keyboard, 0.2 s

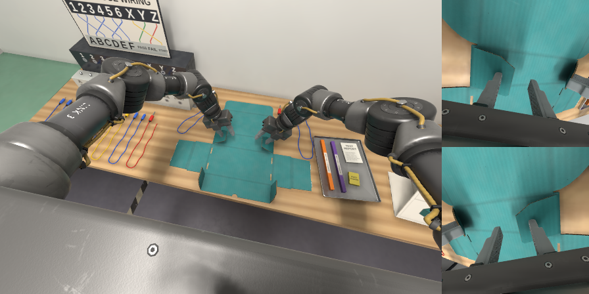R 181 690 471, -42 91 8, 89 42 -17, 45. L 26 689 501, 42 91 -8, 89 -42 -17, 45. Base. Camera 742, 0 85 53, 100 0 0

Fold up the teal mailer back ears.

R> a5 f13 w1 x1 L> d6 f13 s1 x1
